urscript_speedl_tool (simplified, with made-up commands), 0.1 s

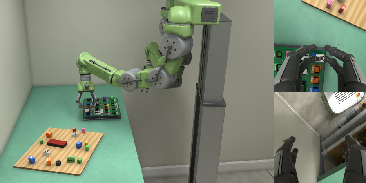R 100 762 2022, 0 100 0, -54 0 -84, 126, tips 18 -74 147, 18 74 147, -18 74 147, -18 -74 147. L -257 735 1608, 4 97 -26, -98 -1 -19, 20, tips 18 18 146, 18 -18 146, -18 -20 147, -18 19 147. Base. Camera 805, 1 37 93, 100 -2 0

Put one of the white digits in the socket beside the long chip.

right: speedl(in_tool([0.000, 0.000, 0.000, 0.00, 0.00, 0.00]), a=5)
right: rq_move(0)
right: set_thumb([0.000, 0.000, 0.000])
right: set_index([0.000, 0.000, 0.000])
right: set_middle([0.000, 0.000, 0.000])
right: set_ring([0.000, 0.000, 0.000])
left: speedl(in_tool([-0.175, -0.158, -0.017, -0.02, -0.01, 0.14]), a=5)
left: rq_move(214)
left: set_thumb([0.000, 0.000, 0.000])
left: set_index([0.000, 0.000, 0.000])
left: set_middle([0.000, 0.000, 0.000])
left: set_ring([0.000, 0.000, 0.000])
set_base([0.000, 0.000, 0.00])
